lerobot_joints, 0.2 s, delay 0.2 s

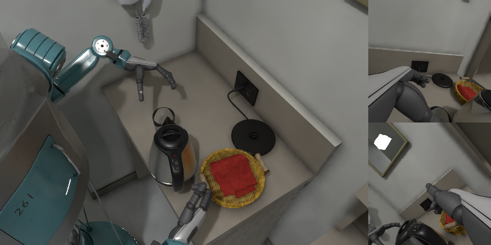R joints 28 6 -40 78 103 -50 6, 390 131 193, -56 82 -5, 83 56 -1, 0, tips 64 96 80, 23 80 104, 5 84 111. L joints -29 2 69 125 82 -74 12, 230 454 174, 54 -58 -61, -73 -68 0, 96, tips 17 12 123, 21 -106 124, 4 -106 126. Torso joints 412. Camera 483 -195 918, -15 59 -80, 97 24 0
{"right_j1.pos": 28.0, "right_j2.pos": 5.7, "right_j3.pos": -40.2, "right_j4.pos": 78.3, "right_j5.pos": 102.8, "right_j6.pos": -50.1, "right_j7.pos": 6.2, "right_grip.pos": 0, "right_thumb_x.pos": 64.3, "right_thumb_y.pos": 95.6, "right_thumb_z.pos": 79.7, "right_index_x.pos": 23.1, "right_index_y.pos": 80.2, "right_index_z.pos": 104.4, "right_middle_x.pos": 4.7, "right_middle_y.pos": 84.5, "right_middle_z.pos": 110.9, "left_j1.pos": -28.6, "left_j2.pos": 2.5, "left_j3.pos": 69.2, "left_j4.pos": 125.2, "left_j5.pos": 81.8, "left_j6.pos": -73.7, "left_j7.pos": 11.7, "left_grip.pos": 100, "left_thumb_x.pos": 16.6, "left_thumb_y.pos": 11.6, "left_thumb_z.pos": 123.3, "left_index_x.pos": 21.4, "left_index_y.pos": -106.1, "left_index_z.pos": 123.7, "left_middle_x.pos": 3.9, "left_middle_y.pos": -106.0, "left_middle_z.pos": 125.6, "t1.pos": 412.2}

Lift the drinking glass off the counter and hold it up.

{"right_j1.pos": 24.9, "right_j2.pos": 2.1, "right_j3.pos": -33.6, "right_j4.pos": 80.6, "right_j5.pos": 94.8, "right_j6.pos": -55.2, "right_j7.pos": 9.0, "right_grip.pos": 0, "right_thumb_x.pos": 64.2, "right_thumb_y.pos": 95.9, "right_thumb_z.pos": 79.9, "right_index_x.pos": 23.1, "right_index_y.pos": 80.3, "right_index_z.pos": 104.4, "right_middle_x.pos": 4.7, "right_middle_y.pos": 83.9, "right_middle_z.pos": 111.6, "left_j1.pos": -36.5, "left_j2.pos": 5.4, "left_j3.pos": 65.4, "left_j4.pos": 125.5, "left_j5.pos": 86.8, "left_j6.pos": -64.7, "left_j7.pos": 12.2, "left_grip.pos": 100, "left_thumb_x.pos": 15.0, "left_thumb_y.pos": 12.0, "left_thumb_z.pos": 123.3, "left_index_x.pos": 21.5, "left_index_y.pos": -106.0, "left_index_z.pos": 123.8, "left_middle_x.pos": 4.1, "left_middle_y.pos": -105.4, "left_middle_z.pos": 125.1, "t1.pos": 377.7}
